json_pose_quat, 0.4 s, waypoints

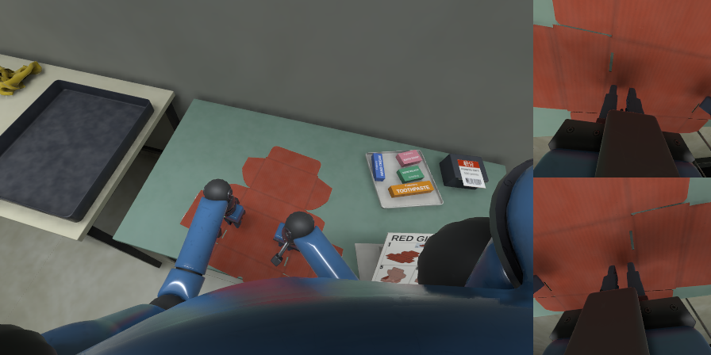R 295 -123 42, 6 8 -100, -58 -81 -10, 20. L 408 35 43, -6 -8 -99, -58 -81 10, 20. Base. Head -12 61. Camera 94 -14 903, 47 -10 -88, -21 -98 0
{"right": {"position": [0.295, -0.123, 0.042], "rotation": [0.047, -0.951, 0.306, -0.016], "gripper": 0.020}, "left": {"position": [0.408, 0.035, 0.043], "rotation": [0.050, 0.950, -0.308, -0.016], "gripper": 0.020}, "base": [0.000, 0.000, 0.000], "head": [-0.210, 1.066]}

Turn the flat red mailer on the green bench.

{"right": {"position": [0.295, -0.122, 0.032], "rotation": [0.052, -0.950, 0.306, -0.016]}, "left": {"position": [0.408, 0.034, 0.032]}}
